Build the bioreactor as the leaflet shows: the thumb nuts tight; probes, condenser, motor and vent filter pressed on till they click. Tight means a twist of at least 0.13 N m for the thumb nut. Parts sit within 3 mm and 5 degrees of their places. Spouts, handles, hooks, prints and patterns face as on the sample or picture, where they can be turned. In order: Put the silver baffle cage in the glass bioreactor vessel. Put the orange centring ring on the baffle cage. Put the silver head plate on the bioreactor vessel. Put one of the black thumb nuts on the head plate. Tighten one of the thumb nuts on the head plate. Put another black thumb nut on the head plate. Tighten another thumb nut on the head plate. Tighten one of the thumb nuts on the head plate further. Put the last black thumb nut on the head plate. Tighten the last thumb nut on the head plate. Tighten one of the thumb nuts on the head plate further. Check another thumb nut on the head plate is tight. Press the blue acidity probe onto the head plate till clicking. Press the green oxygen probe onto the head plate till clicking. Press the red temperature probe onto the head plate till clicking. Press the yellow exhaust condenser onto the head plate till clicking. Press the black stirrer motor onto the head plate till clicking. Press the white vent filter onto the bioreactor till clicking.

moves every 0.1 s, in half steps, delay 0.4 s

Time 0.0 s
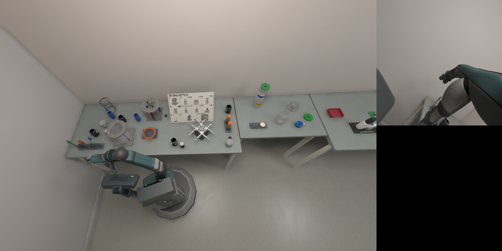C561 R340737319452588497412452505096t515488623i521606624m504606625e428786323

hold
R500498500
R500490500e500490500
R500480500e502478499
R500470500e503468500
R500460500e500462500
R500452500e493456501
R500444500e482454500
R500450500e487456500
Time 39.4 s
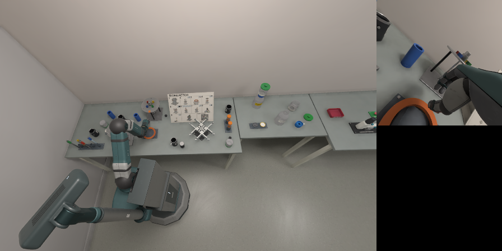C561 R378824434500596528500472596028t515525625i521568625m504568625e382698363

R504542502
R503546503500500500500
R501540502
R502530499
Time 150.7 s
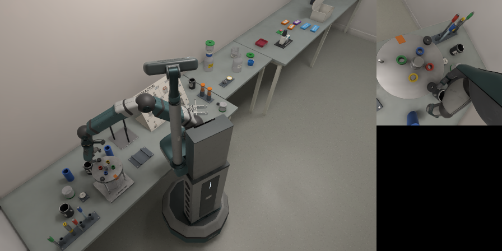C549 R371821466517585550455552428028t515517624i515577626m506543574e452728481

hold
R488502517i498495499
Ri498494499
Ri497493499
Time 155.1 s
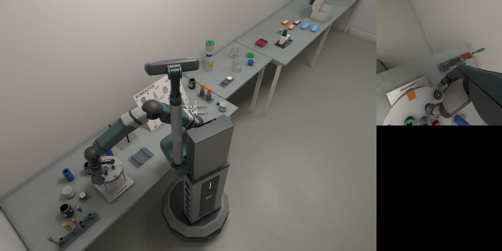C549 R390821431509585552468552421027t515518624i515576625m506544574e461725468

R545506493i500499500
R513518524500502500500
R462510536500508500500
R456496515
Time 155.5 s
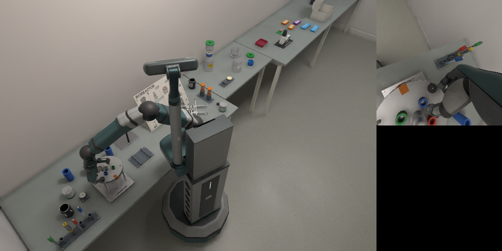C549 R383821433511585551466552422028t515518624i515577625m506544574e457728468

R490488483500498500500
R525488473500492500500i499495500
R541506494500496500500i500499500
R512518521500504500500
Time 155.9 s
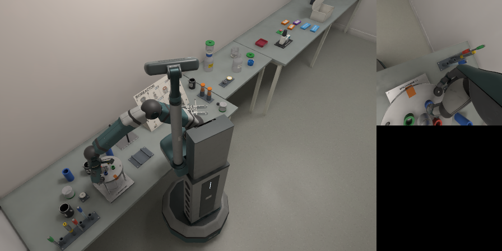C549 R386821433511585551466552422030t515518624i516581626m506544574e458727468

R464510536500510500500
R458494515500506500500
R486486484500496500500i498497500
R510490479498494502500i496497500
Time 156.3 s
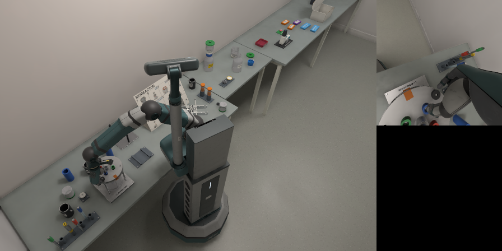C549 R388821431510585552467552421027t515518624i515576625m506544574e460726467

R532510500i497498499
R520516520500502500500i498500500
R481508528500506500500i499501500
R463502522500508500500i500499500
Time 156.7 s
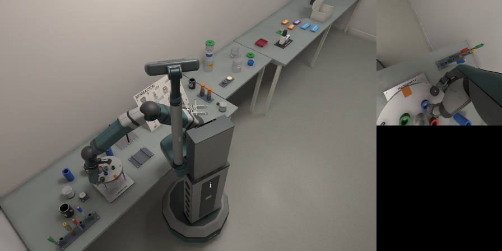C549 R385820432511585552466552421028t515518624i517577626m506544574e458728467

R470502519
Ri497497500
hold
R484504516i495496500
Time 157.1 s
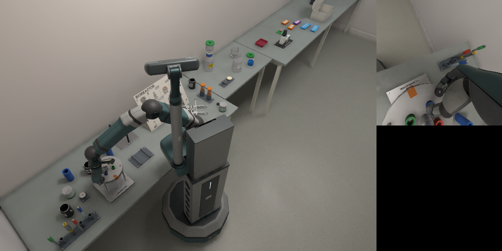C549 R388822433510585551466552421029t515518624i516579625m506544574e459726468

R484494516t500505500i494501499
R484476518i495501499
R491454525498506502500i495501499
R506434535498510504500t501500500i495497500
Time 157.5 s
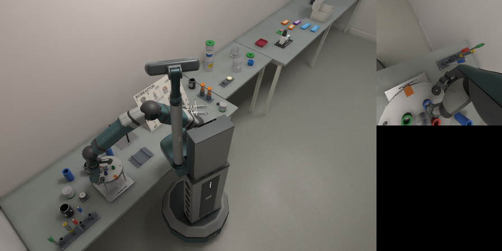C549 R386821433511585552466552422029t515518624i520579626m506544574e458727468

R537434548498514504500t501505499i499493500m500500499
R558438559498516504500t501508499i501491500m500500497
R555448566498516504500t500501500i500495500m500500501
R539456569498518504500i499496500
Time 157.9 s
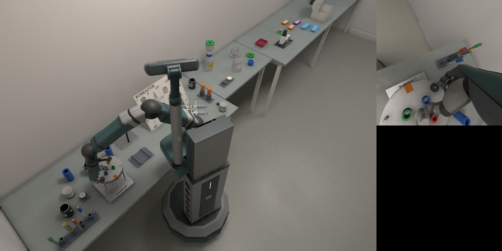C549 R385817435512585551464552422026t515522624i516582625m506544574e459725470

R514462574498522502500i499499500m500500502
R491468585498526502500t500504499i500494499m500500499
R477474598498530502500t500499500i500497500m501500500
R474478610498532504500t500503500i501495500
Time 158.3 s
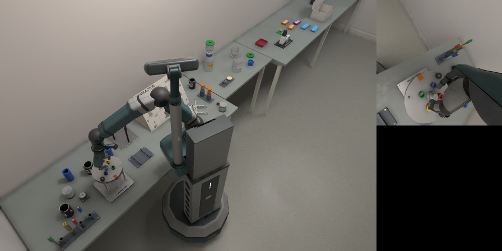C549 R393805445514586548456549425017t516527624i516575625m506544572e472713479

R477484614498532504500t500497501i500500501m500500501
R481490615498534504500t500504499i500496499m499500500
R487494615498534504500t500498500i500501500
R493496618498534504500i500501500
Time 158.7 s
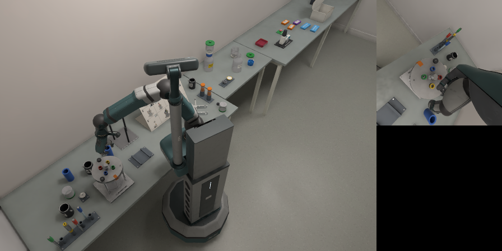C549 R394797464521588543440546434016t516526624i515571625m506543573e478709486

R501496617500534504500
R505498617499532506500
R509500618499532506500
R515500616499534506500
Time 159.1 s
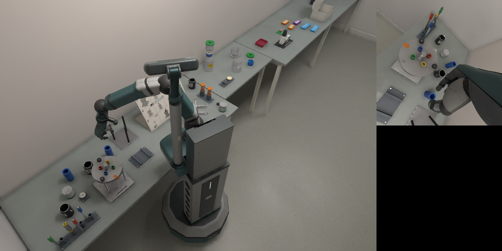C549 R390795487528589535425543450014t516527624i516568625m506543574e479708493

R523500615500534504500
R527500616500534504500
R534502612499532506500
R538502611499532506500
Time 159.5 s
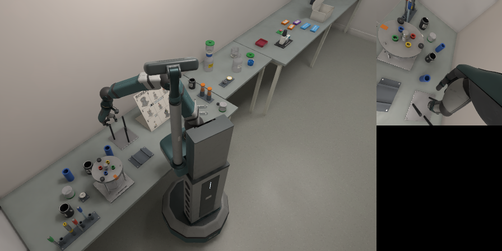C549 R391794508532591527414540467018t515524624i516570625m506543574e481707500

R544502610499534506500
R546502608499534506500
R548502598502530504500
R544502579502524504500
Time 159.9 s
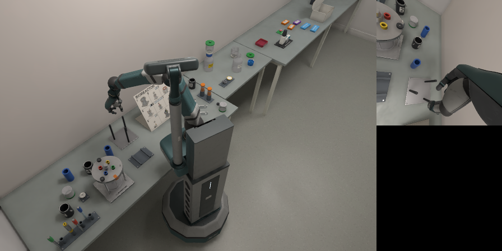C549 R396795533535592517407536492018t515524624i516570625m506543574e484706505

R539502565502520502500
R538502557502518502500
R538502555500518502500
R538500555500518502500
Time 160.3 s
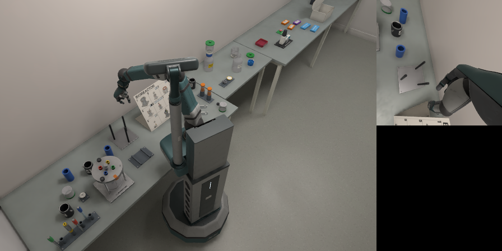C549 R404795552534594509407533513018t515524624i516570625m506543574e488706510

R529500543502514502500
hold
R505500507
hold
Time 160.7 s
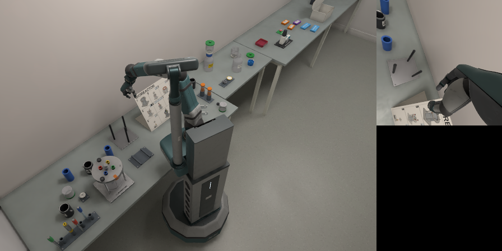C549 R413796566533594503409531529018t515524624i516570625m506543574e490705512

hold
hold
R518500520500508502500
R536502540500516502500
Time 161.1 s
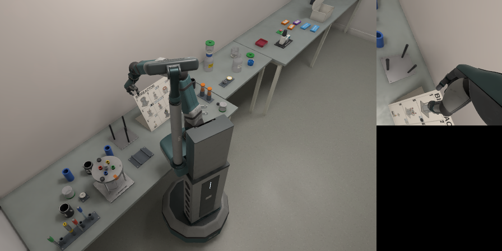C549 R416796572532595502411530534018t515524624i516570625m506543574e491705513

R545502547500520502500
R547502549502520504500
R549502550502520504500
R555504552502522502500
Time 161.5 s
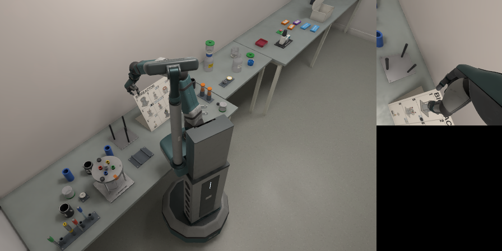C549 R418796573532595501411529536018t515524624i516570625m506543574e492705514

R568504560502526504500
R581504567502530504500
R593504569502532504500
R597506565502532504500
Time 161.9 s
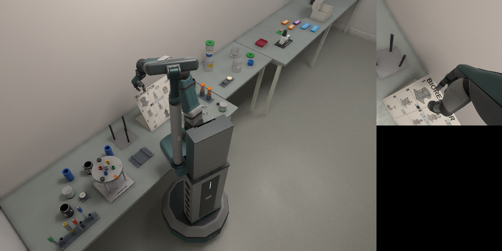C549 R427796583529596497417527549018t515524624i516570625m506543574e495705515

R598506561504532504500
R602506558504534504500
R605506552504534504500
R608506546504532504500
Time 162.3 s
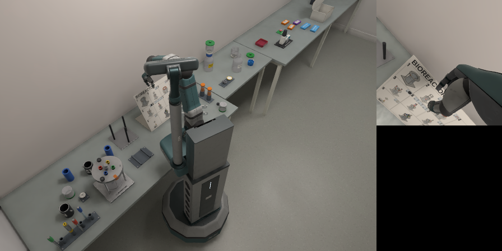C549 R442797596525596492429524566018t515524624i516570625m506543574e498705517

R610508540504532504500
R613510535504532504500
R615512531506532505500
R616512527506532503500
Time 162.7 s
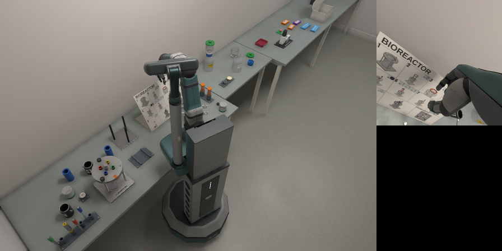C549 R462799607519597488446521582018t515524624i516570625m506543574e503704519

R616514521504532502500
R615516515504532502500
R616518509504534502500
R616520503506534503500
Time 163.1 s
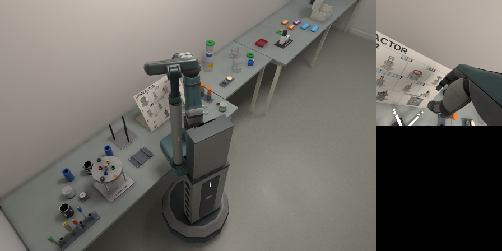C549 R484801615513598487467517593018t515524624i516570625m506543574e508704520

R615526499506532503500
R613530494506532503500
R612538488506532503500
R608544484506530503500
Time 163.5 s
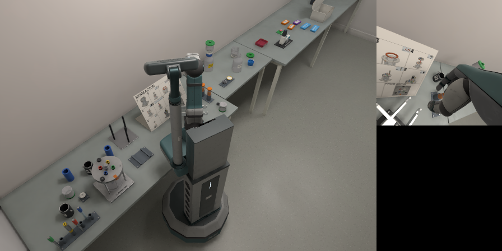C549 R507804619506599487489513599018t515524624i516570625m506543574e512704521

R601554479504528500500
R593562480506526501500
R584572489506524501500
R574578502506522501500
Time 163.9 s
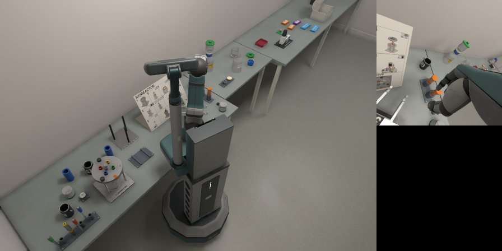C549 R529810618501600490513509599018t515524624i516570625m506543574e517705523

R566578523506518501500
R560578543506514501500
R553582548506512501500
R546588541506512503500
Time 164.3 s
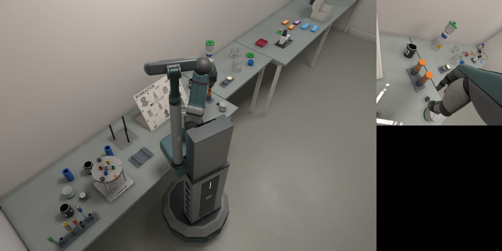C549 R546821615498600494530506595018t515524624i516570625m506543574e523708529

R535588530506510501500
R522582521506506501500
R511566511506504501500
R506548505504504500500
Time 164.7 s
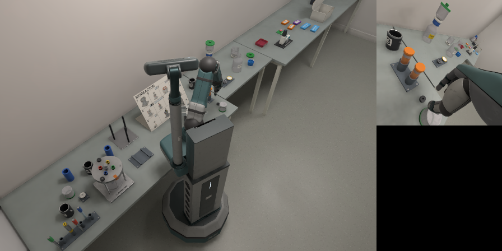C549 R558837621496600498541504591018t515524624i516570625m506543574e532718544

R502524500
R500508500
hold
hold
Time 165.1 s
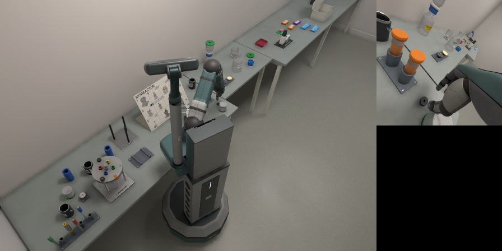C549 R565855628494600502547501588018t515524624i516570625m506543574e538730555

R500516500
R500532502
R502544504
R502548502
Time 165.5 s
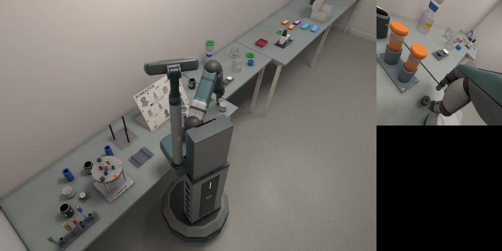C549 R565860628494600503548500588018t515524624i516570625m506543574e539732557

R500544500
R498536500
R500520500
hold
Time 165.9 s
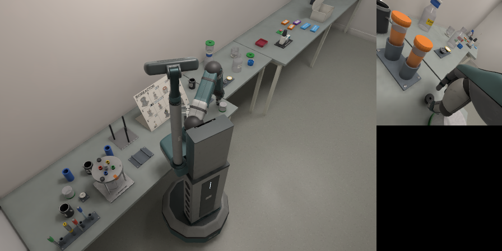C549 R565865628494600503548500588018t515524624i516570625m506543574e541736560

hold
hold
Rt500504500i500496500
hold
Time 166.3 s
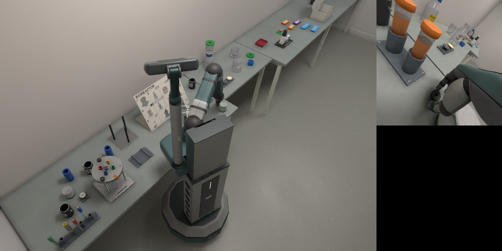C549 R565873629494600503548500588018t515524624i516570625m506543574e542742563

Ri500495500
Rt500503500i500495500
Rt500503500i500495500
Ri500495500
Ri500496499
Rt500508498i501491497m500500498
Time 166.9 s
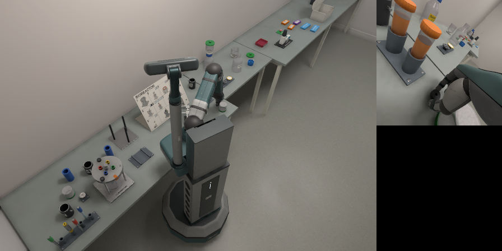C549 R565873628494600503548500588013t516527624i516567625m506543574e542742563

Rt501514496i502486495m501500497
Rt501515495
Rt501516495i502486495m500500497
Rm500500497
